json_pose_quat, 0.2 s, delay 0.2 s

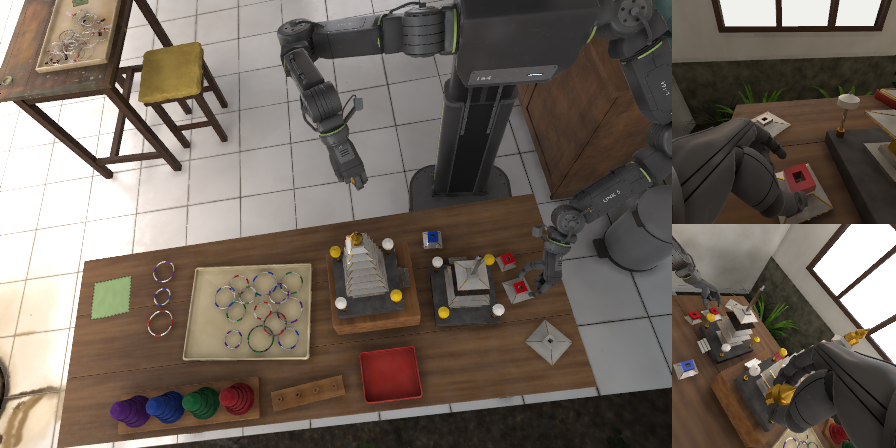R 372 -374 1173, 0 0 -100, 89 45 0, 18, tips 13 24 104, 20 54 105, 6 55 105, -9 36 47, -18 35 43. L 537 60 850, 20 -60 -77, -95 -31 0, 28, tips 13 -12 104, 12 -68 105, 5 -36 62, -8 -34 54, -18 -32 49. Base. Camera 896 -281 2073, -41 -14 -90, -3 99 -14
{"right": {"position": [0.372, -0.374, 1.173], "rotation": [0.002, -0.525, -0.851, 0.000], "gripper": 0.018, "thumb": [0.013, 0.024, 0.104], "index": [0.020, 0.054, 0.105], "middle": [0.006, 0.055, 0.105], "ring": [-0.009, 0.036, 0.047], "little": [-0.018, 0.035, 0.043]}, "left": {"position": [0.537, 0.060, 0.850], "rotation": [0.199, 0.763, -0.552, 0.272], "gripper": 0.028, "thumb": [0.013, -0.012, 0.104], "index": [0.012, -0.068, 0.105], "middle": [0.005, -0.036, 0.062], "ring": [-0.008, -0.034, 0.054], "little": [-0.018, -0.032, 0.049]}, "base": [0.000, 0.000, 0.000]}

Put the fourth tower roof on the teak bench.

{"right": {"position": [0.372, -0.373, 1.174], "gripper": 0.003, "thumb": [0.014, 0.036, 0.101], "index": [0.018, 0.049, 0.104], "middle": [0.005, 0.049, 0.103], "ring": [-0.009, 0.036, 0.046], "little": [-0.018, 0.034, 0.043]}, "left": {"position": [0.530, 0.068, 0.956], "rotation": [0.213, 0.735, -0.587, 0.264], "middle": [0.006, -0.036, 0.063], "ring": [-0.008, -0.034, 0.055], "little": [-0.018, -0.032, 0.050]}}
